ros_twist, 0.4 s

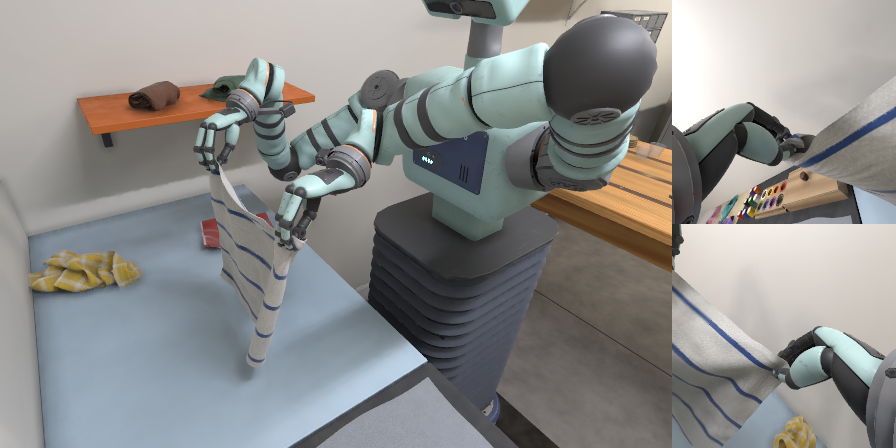R 524 -166 1108, 36 28 -89, 88 23 42, 0, tips 13 37 102, 19 47 105, 4 45 104. L 524 110 1107, 50 16 -85, -81 -27 -53, 0, tips 13 -35 103, 18 -47 105, 4 -47 104. Base. Camera 731 502 1414, -49 -69 -53, -82 57 3

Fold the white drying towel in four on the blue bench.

right_twist: {linear: {x: 0.000, y: 0.000, z: 0.000}, angular: {x: 0.00, y: 0.00, z: 0.00}}
right_gripper: {position: 0.000}
right_thumb: {thumb_x: 0.000, thumb_y: 0.000, thumb_z: 0.000}
right_index: {index_x: 0.000, index_y: 0.000, index_z: 0.000}
right_middle: {middle_x: 0.000, middle_y: 0.000, middle_z: 0.000}
left_twist: {linear: {x: 0.000, y: 0.000, z: 0.000}, angular: {x: 0.00, y: 0.00, z: 0.00}}
left_gripper: {position: 0.000}
left_thumb: {thumb_x: 0.000, thumb_y: 0.000, thumb_z: 0.000}
left_index: {index_x: 0.000, index_y: 0.000, index_z: 0.000}
left_middle: {middle_x: 0.000, middle_y: 0.000, middle_z: 0.000}
cmd_vel: {linear: {x: 0.000, y: 0.000}, angular: {z: 0.000}}
